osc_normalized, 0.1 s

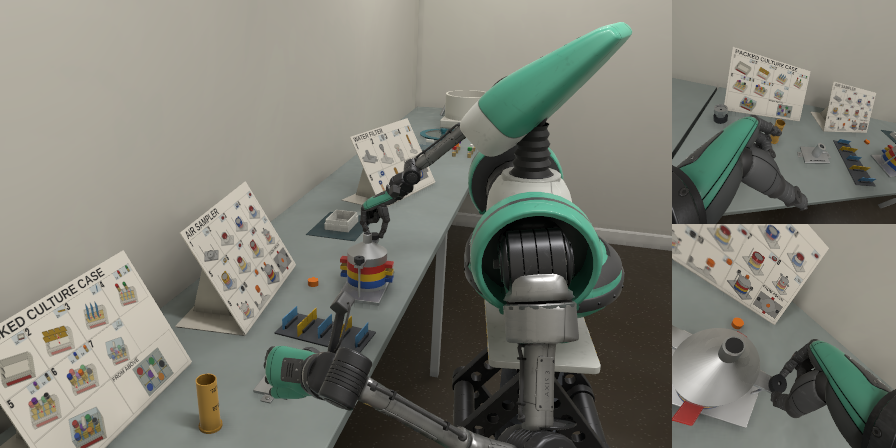R 365 -564 132, 0 -2 -100, 98 -20 1, 13, tips 15 26 124, 15 64 125, 6 44 63, -10 42 57, -22 41 51. L 377 283 242, 0 -82 -57, -100 1 -1, 68, tips 15 9 124, 15 -103 125, 6 -44 74, -10 -40 66, -21 -39 60. Base. Camera 154 1136 828, 17 -92 -36, -98 -18 -1

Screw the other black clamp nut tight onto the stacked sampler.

[-0.002, 0.002, -0.001, 0.000, 0.004, -0.077, 1.00, -0.001, 0.007, 0.001, 0.000, 0.000, 0.000, 0.000, 0.000, 0.000, 0.000, 0.000, 0.000, 0.000, 0.000, 0.000, 0.000, 0.000, 0.000, 0.000, 0.000, 0.000, -0.41, 0.000, 0.000, 0.000, 0.000, 0.000, 0.000, 0.000, 0.000, 0.000, 0.000, 0.000, 0.000, 0.000, 0.000, 0.000, 0.000, 0.000, 0.000]
